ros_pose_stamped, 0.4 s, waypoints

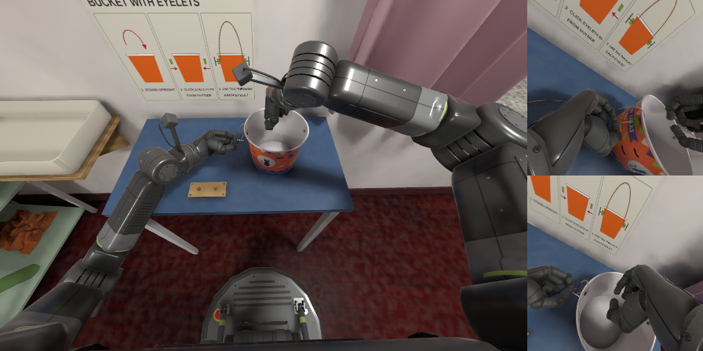R 543 -24 153, 3 21 -98, 100 1 3, 1, tips 18 35 107, 18 59 108, 6 44 74, -10 40 66, -22 39 59. L 537 59 88, 15 -95 -27, -93 -23 28, 0, tips 18 -40 106, 19 -52 108, 6 -45 62, -10 -43 56, -22 -42 51. Base. Head -2 47. Camera 159 -2 489, 54 -2 -84, -3 -100 1
right_pose: {position: {x: 0.5432, y: -0.0236, z: 0.1531}, orientation: {x: -0.698, y: -0.708, z: -0.086, w: 0.066}}
right_gripper: {position: 0.0013}
right_thumb: {thumb_x: 0.0178, thumb_y: 0.0351, thumb_z: 0.1069}
right_index: {index_x: 0.0182, index_y: 0.0591, index_z: 0.1079}
right_middle: {middle_x: 0.0062, middle_y: 0.0436, middle_z: 0.0740}
right_ring: {ring_x: -0.0098, ring_y: 0.0402, ring_z: 0.0661}
right_little: {little_x: -0.0215, little_y: 0.0391, little_z: 0.0590}
left_pose: {position: {x: 0.5370, y: 0.0589, z: 0.0880}, orientation: {x: 0.675, y: -0.421, z: 0.398, w: 0.456}}
left_gripper: {position: 0.0000}
left_thumb: {thumb_x: 0.0176, thumb_y: -0.0398, thumb_z: 0.1062}
left_index: {index_x: 0.0191, index_y: -0.0517, index_z: 0.1080}
left_middle: {middle_x: 0.0062, middle_y: -0.0447, middle_z: 0.0624}
left_ring: {ring_x: -0.0101, ring_y: -0.0434, ring_z: 0.0556}
left_little: {little_x: -0.0218, little_y: -0.0417, little_z: 0.0512}
base: {forward: 0.0000, left: 0.0000, turn_left: 0.000}
head: {pan: -0.028, tilt: 0.822}

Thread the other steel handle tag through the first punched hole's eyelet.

right_pose: {position: {x: 0.5427, y: -0.0246, z: 0.1533}, orientation: {x: -0.695, y: -0.711, z: -0.086, w: 0.065}}
right_gripper: {position: 0.0022}
right_thumb: {thumb_x: 0.0171, thumb_y: 0.0341, thumb_z: 0.1064}
right_index: {index_x: 0.0180, index_y: 0.0584, index_z: 0.1077}
right_middle: {middle_x: 0.0061, middle_y: 0.0431, middle_z: 0.0737}
right_ring: {ring_x: -0.0099, ring_y: 0.0404, ring_z: 0.0646}
right_little: {little_x: -0.0213, little_y: 0.0391, little_z: 0.0591}
left_pose: {position: {x: 0.5368, y: 0.0596, z: 0.0876}, orientation: {x: 0.675, y: -0.421, z: 0.398, w: 0.456}}
left_gripper: {position: 0.0096}
left_thumb: {thumb_x: 0.0171, thumb_y: -0.0277, thumb_z: 0.1067}
left_index: {index_x: 0.0175, index_y: -0.0656, index_z: 0.1080}
left_middle: {middle_x: 0.0063, middle_y: -0.0436, middle_z: 0.0687}
left_ring: {ring_x: -0.0100, ring_y: -0.0416, ring_z: 0.0614}
left_little: {little_x: -0.0209, little_y: -0.0391, little_z: 0.0549}
base: {forward: 0.0002, left: 0.0004, turn_left: 0.000}
head: {pan: -0.027, tilt: 0.820}
